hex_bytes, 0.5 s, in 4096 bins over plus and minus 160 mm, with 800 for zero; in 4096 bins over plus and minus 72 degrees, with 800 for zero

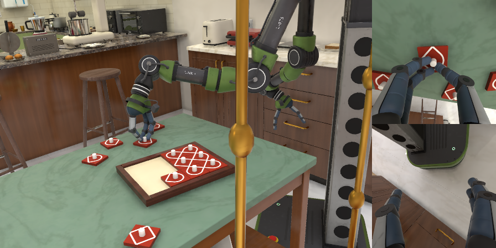R 494 682 1644, 17 90 -41, -93 28 23, 126, tips 0 -75 146, 12 74 147, -12 74 147. L -182 456 1072, 0 100 0, -65 0 -76, 2, tips 0 10 146, 12 -13 147, -12 -6 146. Base. Camera 1293, -3 36 93, 100 7 0

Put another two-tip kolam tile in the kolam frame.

800800800800800800000800800800800800800800800800A0E9AA59E7FF8016D6FFF80080080080080F7F8800800800800800800
